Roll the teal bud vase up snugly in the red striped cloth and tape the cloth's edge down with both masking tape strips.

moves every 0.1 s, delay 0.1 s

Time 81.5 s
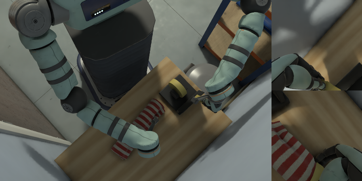C578 R506826277451570553554571456045t512508605i518565605m504566605e450772299 L566805303467588534439453563000t512465606i516456606m504460606e594737371

Rt501510499i499497500m500499500
hold
Rt501511499m500498500
Rt501513499i500495500
Rt501514499
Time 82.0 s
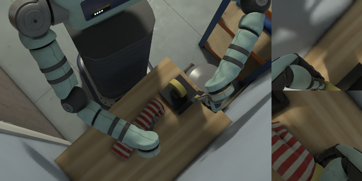C578 R506826277451570553554571456046t513507604i518566605m504566605e450772299 L566805303467588534439453563000t512465606i516456606m504460606e594737371

Rt501515499i500494500m500497500
Ri500494499
R497500502t500514499i500495499
R496499503t500511500i500498500m500499500
R495498504499500499500t500504500i500503500m500503500
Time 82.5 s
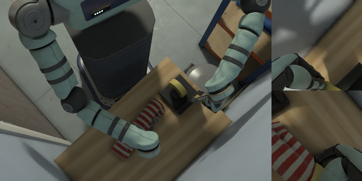C578 R505826277451570552554571456046t513508604i518565605m504566605e449772299 L566805303467588534439453563000t512465606i516456606m504460606e594737371

R494498505496500495500t500498500i500507500m500506500
R494499505493501491500t500497500i500507500m500506500
R494499504491500489500t500497500i500506500m500505500
R495500504491500489500t500504500i500496500m500496500
R497500503494500491500t500506500i500495500m500495500
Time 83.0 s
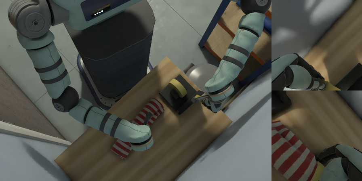C578 R503826279461581544563558448055t513506604i518573605m504573605e437779302 L566805303467588534439453563000t512465606i516456606m504460606e594737371

R499500501497500495500
R500499500498500498500t500501500i500495500m500495500
R500499500m500495500
Rt500501500i500495500m500495500
Ri500499500m500499500
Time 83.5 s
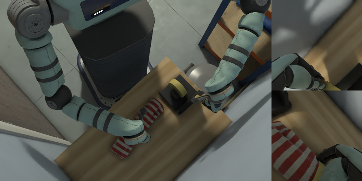C578 R504826279467585540566551446051t513505604i518568605m504568606e435781303 L566805303467588534439453563000t512465606i516456606m504460606e594737371

Rt500510500i500496499m500498499
Rt501517499i499491499m500495499
Rt501521498i499488498m500494498
hold
Rt501521498m500493499
hold
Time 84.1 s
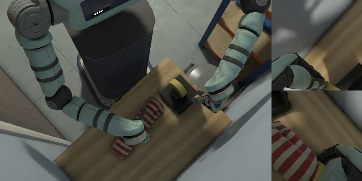C578 R504826279467585540566551445049t513506604i518567605m503568605e435781303 L566805303467588534439453563000t512465606i516456606m504460606e594737371

R498499501500500499500 L499498501
R496499504497500496500 L498496501
R493498507494500492500 L498494502
R492498507491500489500 L497492503
R492498507489500487500 L497490503
